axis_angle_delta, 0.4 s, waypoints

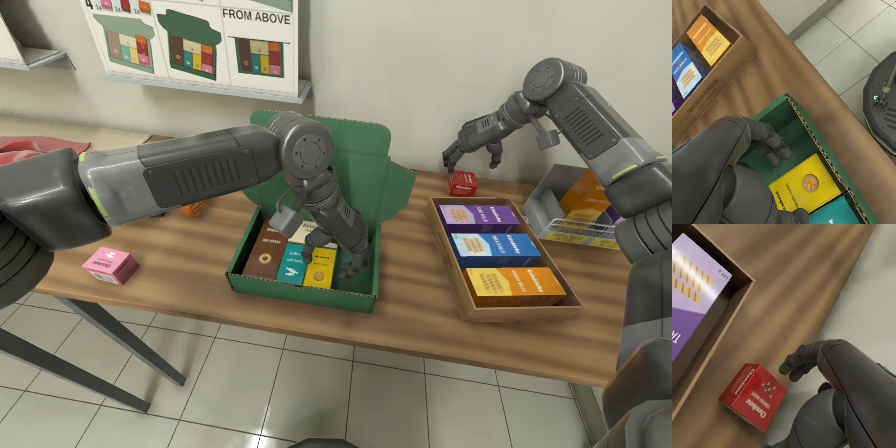R 551 -564 78, 12 -38 -92, 50 82 -28, 77, tips 15 1 125, 24 93 125, 7 93 126, -10 40 66, -21 39 59. L 412 -146 58, 13 24 -96, 48 83 27, 51, tips 15 -13 125, 24 -79 125, 6 -79 125, -10 -41 60, -22 -40 54. Base. Head -22 39. Camera 153 -35 466, 61 -29 -73, -36 -93 6

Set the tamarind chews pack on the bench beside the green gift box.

right position: -0.1 0.1 -0.8; gripper: 7.7; index: 0.0 0.0 0.0; middle: 0.0 0.0 0.0; ring: 0.0 0.0 0.0; little: -0.1 0.0 0.0
left position: 0.0 0.0 0.0; gripper: 5.1; thumb: 0.0 -0.1 0.0; index: 0.0 0.0 0.0; middle: 0.0 -0.1 0.0; ring: 0.0 0.0 0.3; little: 0.1 0.1 0.6
base: 0.0 0.0 0.0
